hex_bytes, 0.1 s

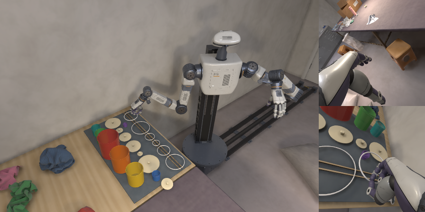R -209 1185 1389, 0 100 -1, -95 0 -30, 0, tips 17 38 107, 19 52 108, 6 44 64, -10 41 57, -22 41 52. L 698 911 1090, 0 100 0, -4 0 100, 96, tips 15 12 123, 21 -106 124, 4 -106 125, -13 -107 122, -28 -104 102. Base. Camera 1253, -1 62 78, 100 2 0

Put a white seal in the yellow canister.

82D8077DE800800800FFF800800800800800800800800800800800800800800800800800800800800800000800800800800800800800800800800800800800800800800800800
